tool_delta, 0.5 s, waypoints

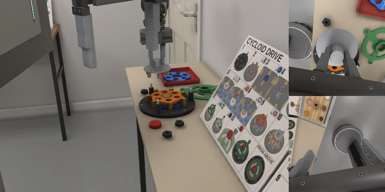R -39 134 506, 0 100 0, -74 0 -68, 110. L 28 371 1209, 0 100 0, 99 0 12, 29. Base. Camera 511, -2 38 92, 100 5 0

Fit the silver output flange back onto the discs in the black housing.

R500500500500500500500 L414518522500500500471 B500500500
